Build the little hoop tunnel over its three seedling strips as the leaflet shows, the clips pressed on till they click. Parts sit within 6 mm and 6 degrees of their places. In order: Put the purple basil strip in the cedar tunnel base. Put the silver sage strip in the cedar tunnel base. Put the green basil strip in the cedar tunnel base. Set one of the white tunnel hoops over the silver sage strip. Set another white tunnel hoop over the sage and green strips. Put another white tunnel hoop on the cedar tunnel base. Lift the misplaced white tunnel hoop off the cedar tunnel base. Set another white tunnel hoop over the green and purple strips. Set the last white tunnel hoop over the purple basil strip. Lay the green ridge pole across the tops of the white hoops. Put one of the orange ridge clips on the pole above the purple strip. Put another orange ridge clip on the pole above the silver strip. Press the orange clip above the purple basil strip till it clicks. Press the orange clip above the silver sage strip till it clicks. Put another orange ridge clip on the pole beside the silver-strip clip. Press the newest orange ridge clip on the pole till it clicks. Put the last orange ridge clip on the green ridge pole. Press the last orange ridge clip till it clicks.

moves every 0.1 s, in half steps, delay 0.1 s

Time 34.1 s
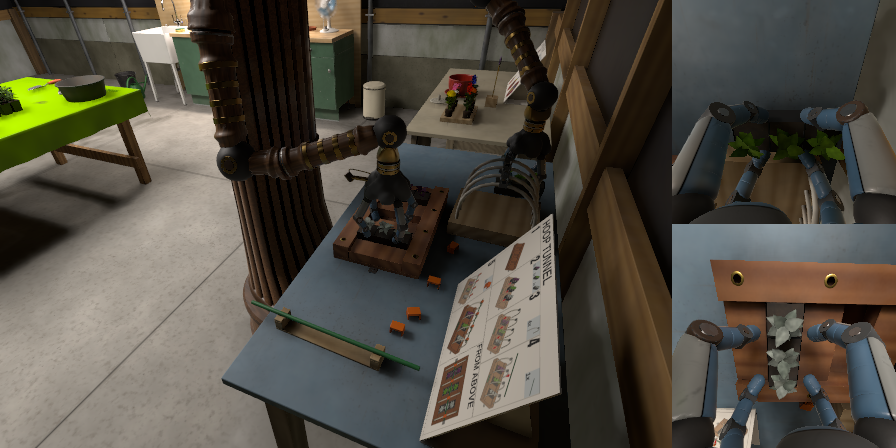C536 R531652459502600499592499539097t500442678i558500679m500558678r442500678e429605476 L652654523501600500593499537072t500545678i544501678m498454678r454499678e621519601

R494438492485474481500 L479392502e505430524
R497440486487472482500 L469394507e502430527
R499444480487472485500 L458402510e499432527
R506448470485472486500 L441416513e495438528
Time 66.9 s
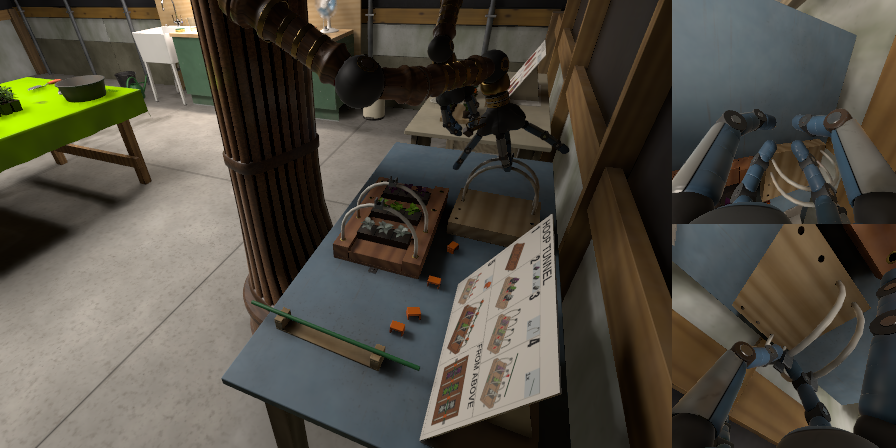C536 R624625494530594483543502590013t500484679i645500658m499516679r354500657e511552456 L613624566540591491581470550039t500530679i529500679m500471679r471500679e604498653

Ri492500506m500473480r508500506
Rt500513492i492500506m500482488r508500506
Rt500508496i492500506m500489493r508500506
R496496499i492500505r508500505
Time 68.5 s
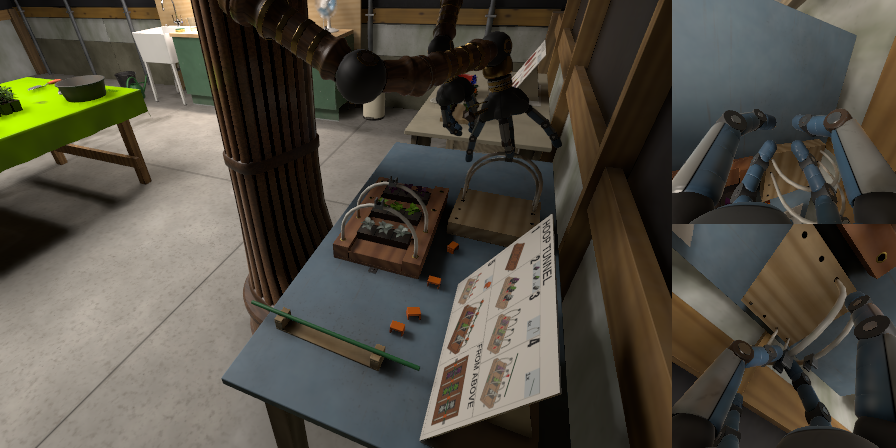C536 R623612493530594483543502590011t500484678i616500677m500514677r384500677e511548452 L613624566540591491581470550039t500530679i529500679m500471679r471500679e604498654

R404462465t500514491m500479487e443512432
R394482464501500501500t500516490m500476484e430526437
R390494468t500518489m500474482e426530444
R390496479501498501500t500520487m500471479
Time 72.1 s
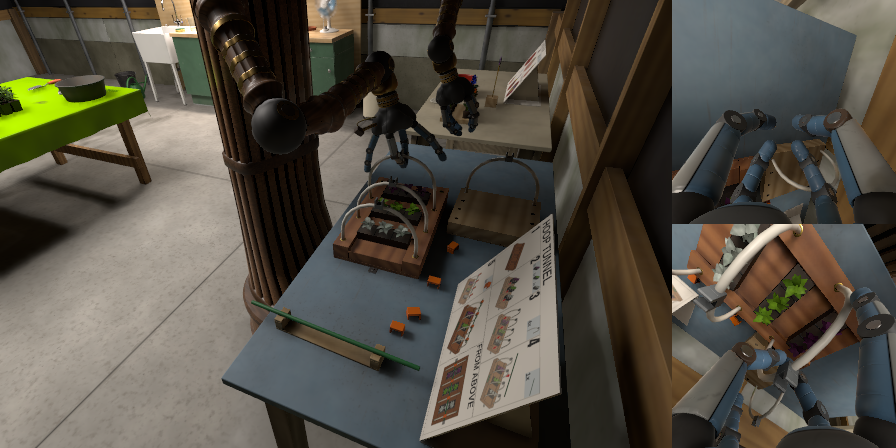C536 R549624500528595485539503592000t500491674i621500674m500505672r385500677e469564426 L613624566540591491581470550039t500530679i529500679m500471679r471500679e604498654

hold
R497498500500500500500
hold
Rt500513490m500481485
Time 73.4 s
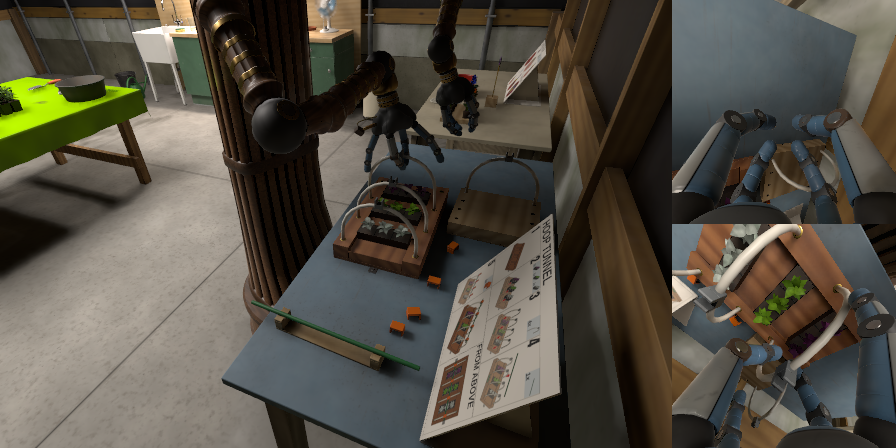C536 R548624500527595485539503592013t500482677i620500675m500515676r389500679e470564426 L613624566540591491581470550039t500530679i529500679m500471679r471500679e604498654

Rt500520488i500501500m500473481r494500497
Rt500513492i496501502m500481487r502500501
Rt500507496i491500504m500490494r509500504
Rt500501499i491500504m500498499r509500504
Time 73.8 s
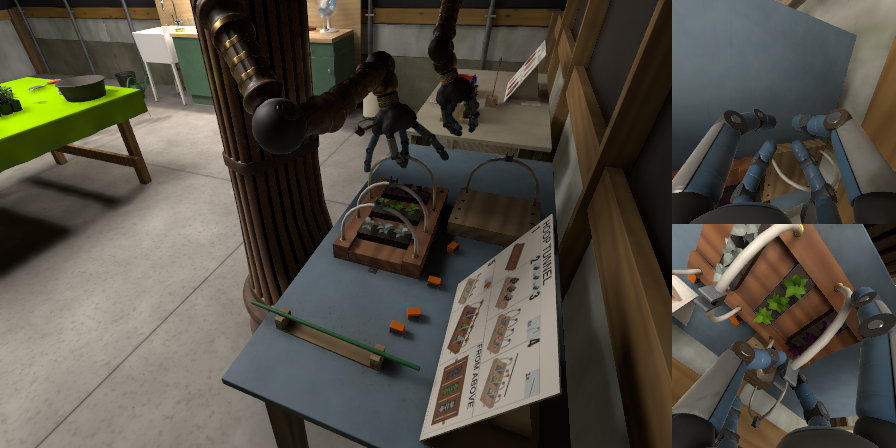C536 R549624500528595485539503592000t500491673i622500674m500504670r380500675e469564426 L613624566540591491581470550039t500530679i529500679m500471679r471500679e604498654

Rt500495503i491500504m500507504r509500504
Rt500492504i491500504m500512506
Ri498500501r494500498
Rt500504497i505500498m500495497r486500494
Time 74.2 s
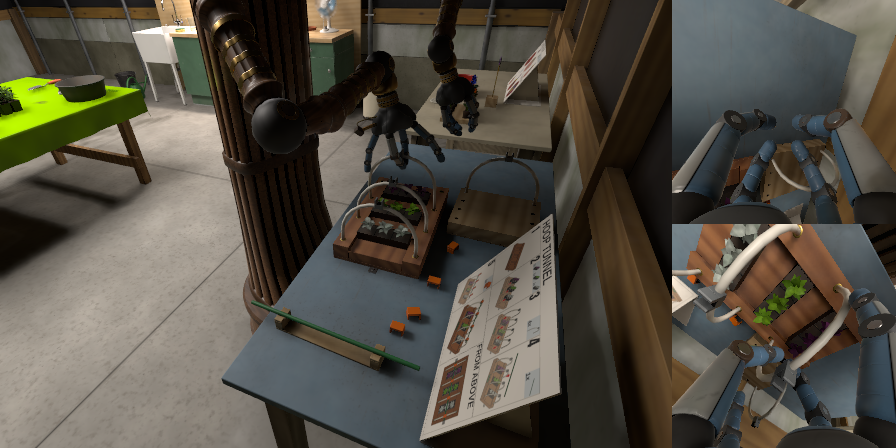C536 R548624500527595485539503592008t500484676i620500675m500512675r389500679e469564426 L613624566540591491581470550039t500530679i529500679m500471679r471500679e604498654

Rt500516490m500478486
Rt500520488i500501500m500472481r496500498
Rt500513492i495500502m500481486r502500501
Rt500507496i491500504m500489493r508500504
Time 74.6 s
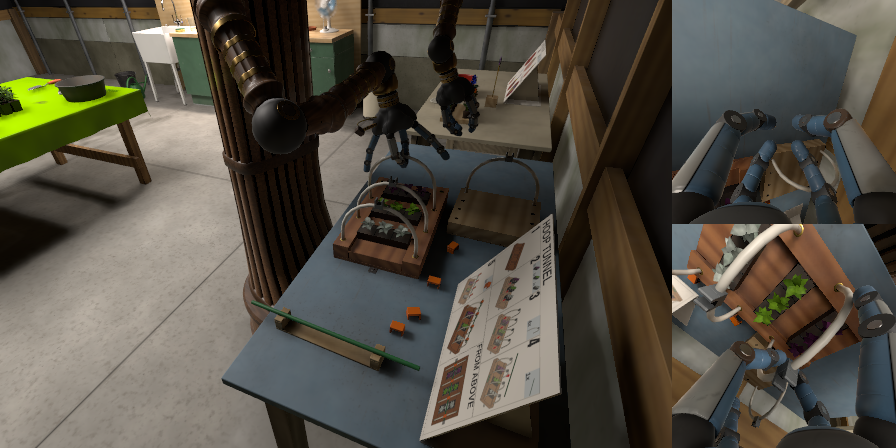C536 R549624500528595485539503592000t500491673i623500674m500505671r377500674e469564426 L613624566540591491581470550039t500530679i529500679m500471679r471500679e604498654

Rt500491506i524500484m500512508r476500483
hold
Rt500494505
Rt500500502m500503503
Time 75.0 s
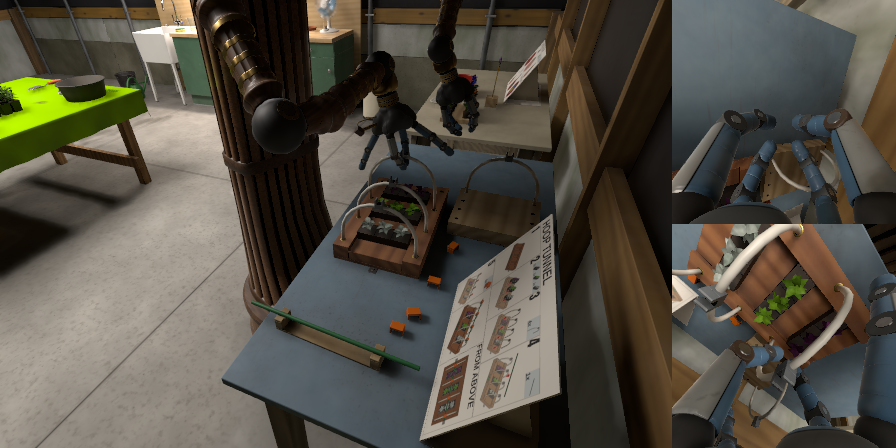C536 R549624500528595485539503592011t500484678i642500661m500514677r358500661e469564426 L613624566540591491581470550039t500530679i529500679m500471679r471500679e604498654

Rt500503500
Rt500504500m500497500
Rt500504500m500496500
Rt500504500m500496500
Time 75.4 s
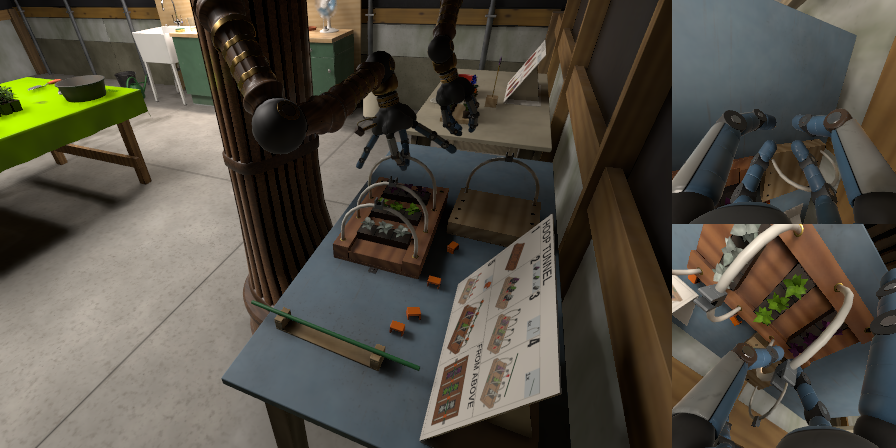C536 R549624500528595485539503592008t500487679i646500658m500514679r354500658e469564426 L613624566540591491581470550039t500530679i529500679m500471679r471500679e604498654

Rt500504500m500496500
Rt500494500m500505500
Rt500487500m500512500
Rt500485500m500513500
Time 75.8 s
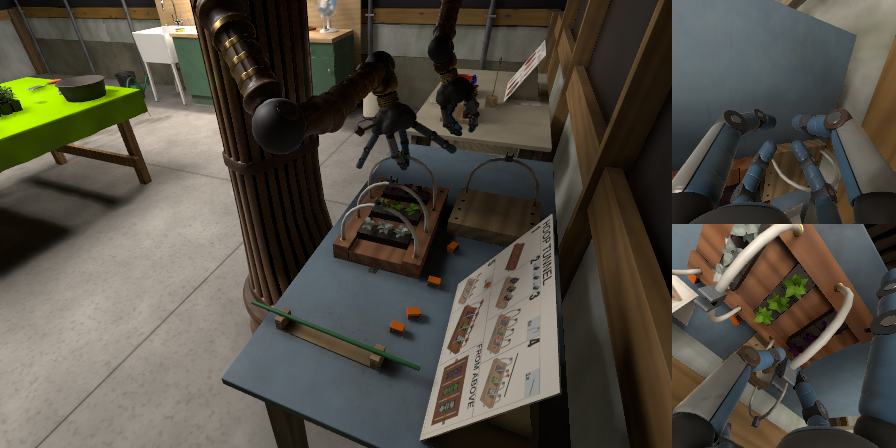C536 R549624500528595485539503592007t500487679i646500658m500513679r354500658e469564426 L613624566540591491581470550039t500530679i529500679m500471679r471500679e604498654

Rt500491500
hold
hold
R494496500500500497500
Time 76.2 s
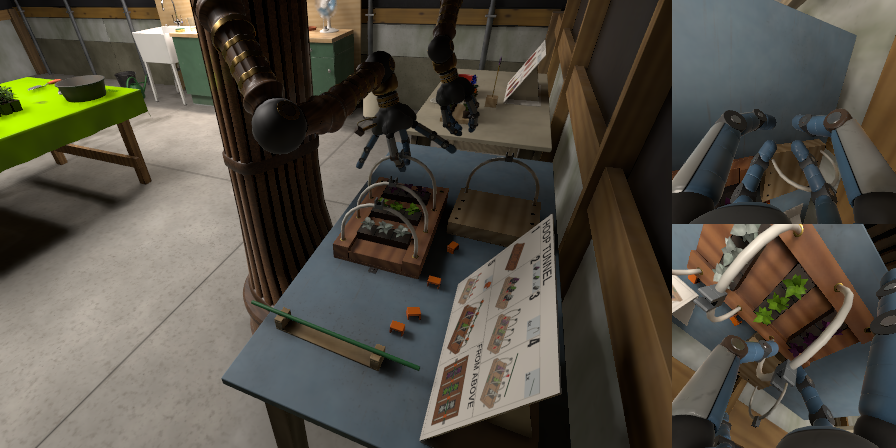C536 R549624500528595485539503592030t500475679i646500658m500524679r354500658e469564426 L613624566540591491581470550039t500530679i529500679m500471679r471500679e604498654

R490490502500500494500
R487484502500498492500
R486482500501498490500
R484480502501498490500
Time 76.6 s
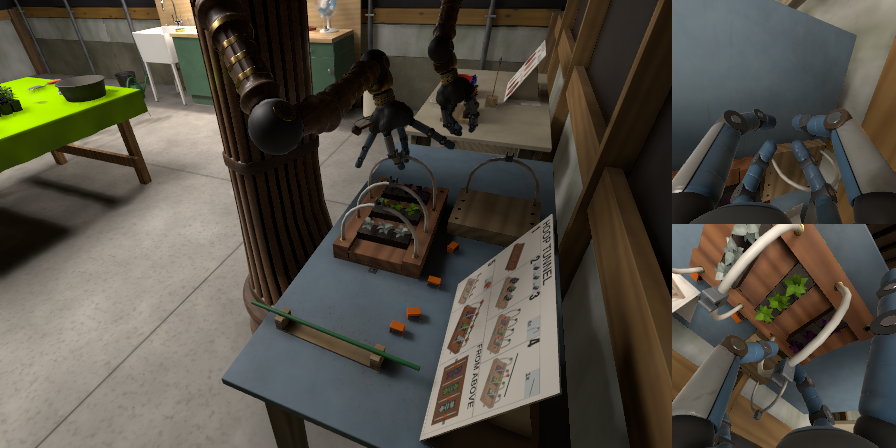C536 R547622501532593485539501592030t500475679i646500658m500524679r354500658e468564425 L613624566540591491581470550039t500530679i529500679m500471679r471500679e604498654

R484480502500498489500
R486482500501500487500
R484482502504500490500
R487484502501498493500
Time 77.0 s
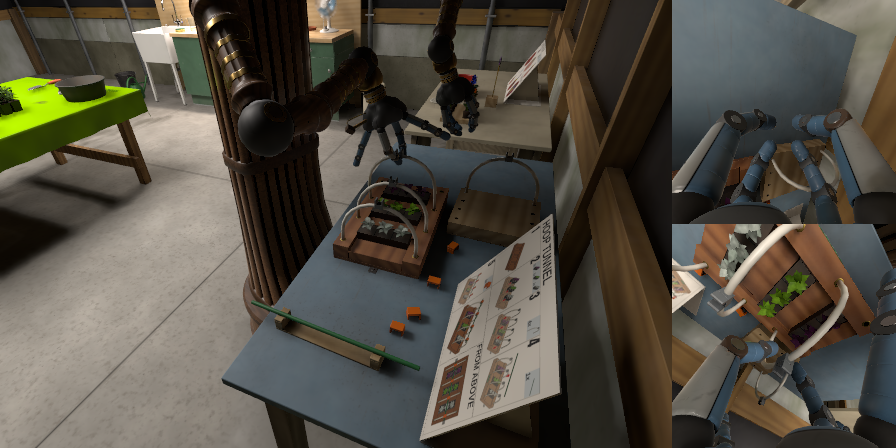C536 R545618501540590486538497592030t500475679i646500658m500524679r354500658e463563422 L613624566540591491581470550039t500530679i529500679m500471679r471500679e604498654

R492492500
R496498502501500499500
hold
R497498500500500500500
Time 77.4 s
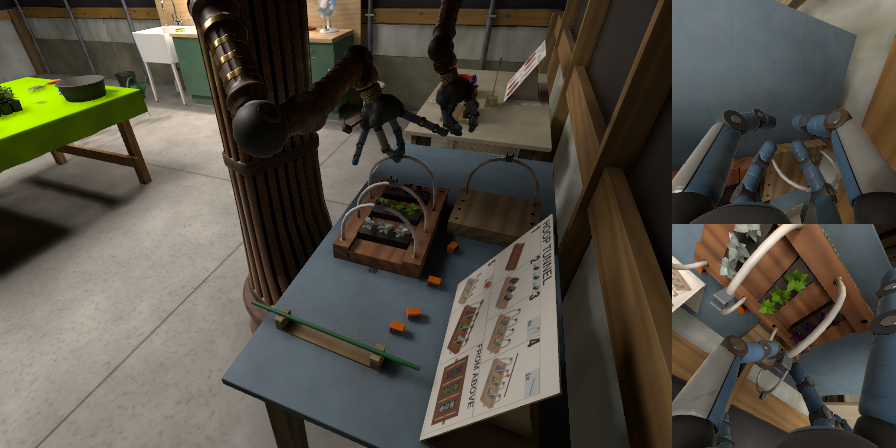C536 R544617501543590487537496593030t500475679i646500658m500524679r354500658e461563421 L613624566540591491581470550039t500530679i529500679m500471679r471500679e604498654

R497498500t500505500m500495500
hold
Rt500505500m500494500
Rt500505500m500494500
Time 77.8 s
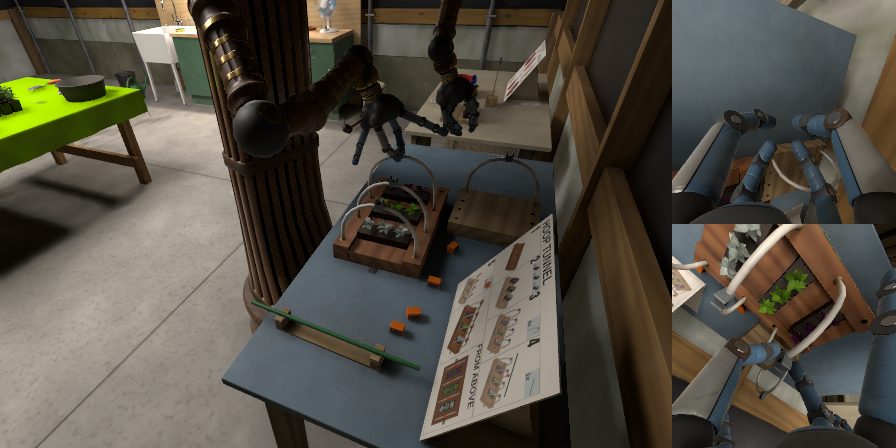C536 R544616501542590487537496593022t500479679i646500658m500521679r354500658e461563421 L613624566540591491581470550039t500530679i529500679m500471679r471500679e604498654

Rt500505500m500494500
Rt500505500m500494499
Rt500501500
Rt500508495i498500502m501488493r502500502
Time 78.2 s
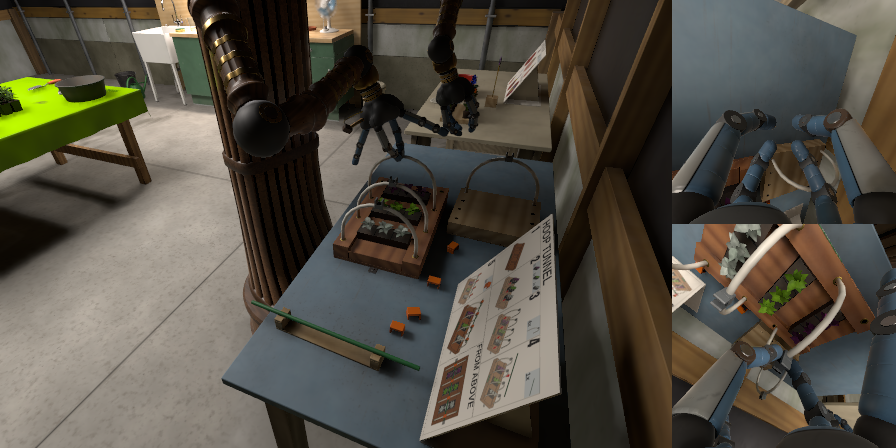C536 R544616501542590487537496593013t500483680i646500658m499516680r354500658e461563421 L613624566540591491581470550039t500530679i529500679m500471679r471500679e604498654

Rt500517489i494500505m501476485r507500506
Rt500525483i493500506m501466475
Rt500523484i492500506m500467476r508500506
Rt500523485i492500506r508500506
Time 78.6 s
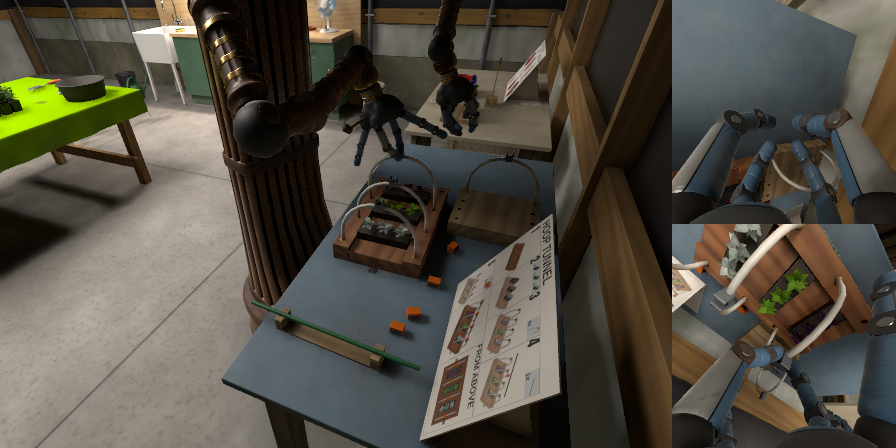C536 R544617501542590487537496593010t500485678i640500663m500514679r360500663e461563421 L613624566540591491581470550039t500530679i529500679m500471679r471500679e604498654

R496496502i492500506r508500506
R496492502i492500505r508500505
R496490502i492500505r508500505
R497490503497502500500i492500505r508500505
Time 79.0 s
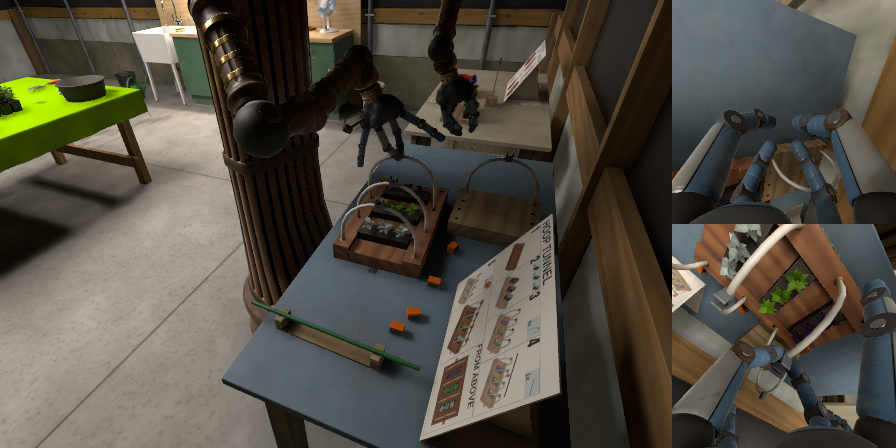C536 R544617501542590487537496593010t500485678i630500670m500514679r370500670e461563421 L613624566540591491581470550039t500530679i529500679m500471679r471500679e604498654

R499490504496506502500i492500505r508500505
R499490507496506502500i492500504r508500504
R499490507496504502500
hold
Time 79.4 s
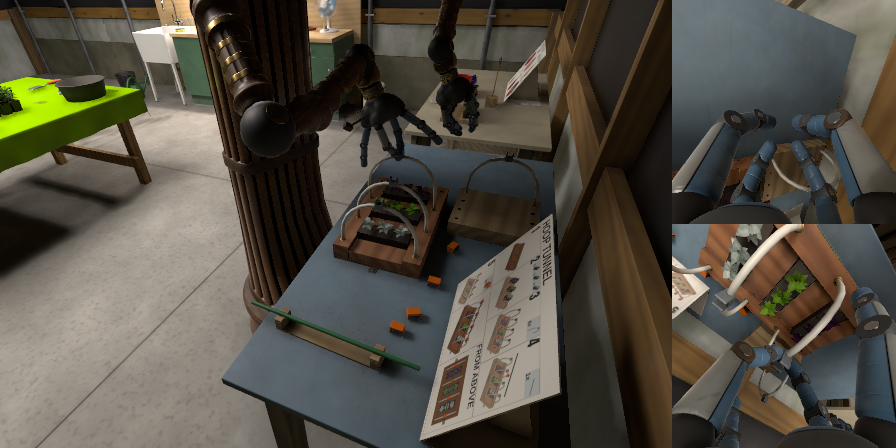C536 R544616501540590483540499591010t500484679i621500675m500513678r380500675e464564423 L613624566540591491581470550039t500530679i529500679m500471679r471500679e604498654

Ri496500502m499470478r504500502
hold
hold
R501492499500500500500t500525483
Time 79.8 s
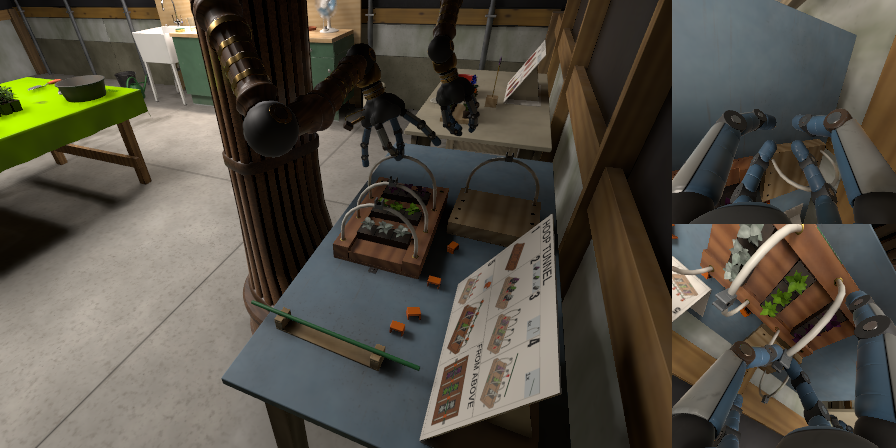C536 R544616501540590482541500591010t500484679i616500677m500513678r384500677e466564424 L613624566540591491581470550039t500530679i529500679m500471679r471500679e604498654

R504492496501500501500
R510488493502500504500
R515484492503500506500
R521480489504500507500t500524484m499468476
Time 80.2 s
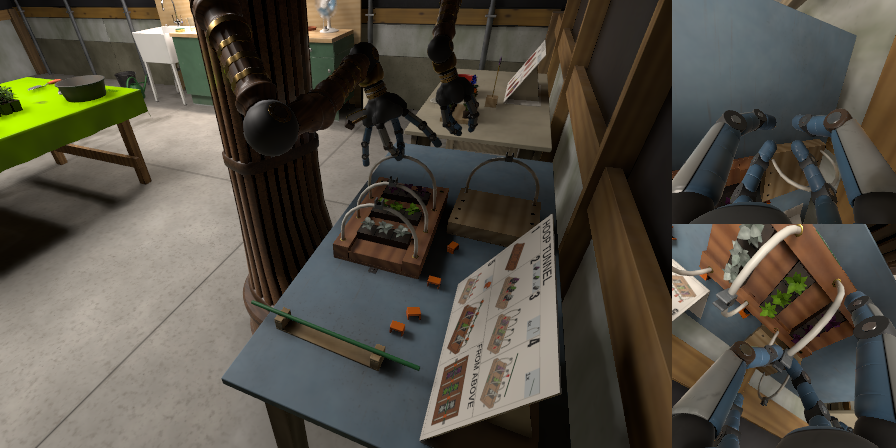C536 R545616501537592484541500591010t500484679i616500677m502513678r384500677e466564424 L613624566540591491581470550039t500530679i529500679m500471679r471500679e604498654

R522478491504500507500
R520476494
R513474498
R504478501
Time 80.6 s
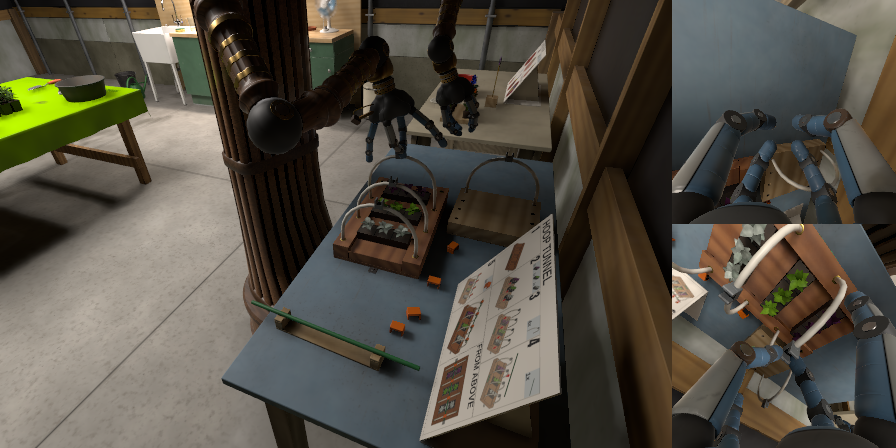C536 R549613500533593486541499591000t500495673i616500677m505507675r384500677e469562424 L613624566540591491581470550039t500530679i529500679m500471679r471500679e604498654

R493486499t500512492m495474481
Rm495475481
R493496499t500491506i530500480m495507504r470500480
Rt500495506
